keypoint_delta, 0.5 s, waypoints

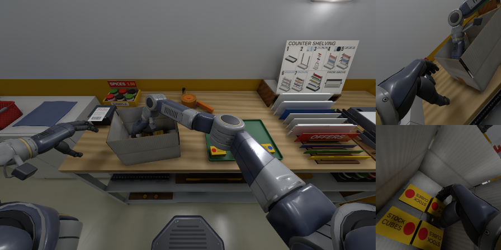R -221 532 386, 8 100 1, -98 8 -17, 47, tips 16 15 124, 24 77 125, 7 77 126, -10 42 56, -22 41 51. L -379 390 271, 13 93 35, -32 38 -87, 84, tips 15 3 125, 21 -96 125, 4 -96 126, -13 -97 122, -28 -97 106. Base. Head 0 47. Camera 567, 0 74 67, 100 0 0

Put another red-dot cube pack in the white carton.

R500500500516498503484501497t499492500i500508500m500509500r500499506l500498505 L500500500501498504499502496t500500500i500501500m500500500r500500500l500500500 B500500500
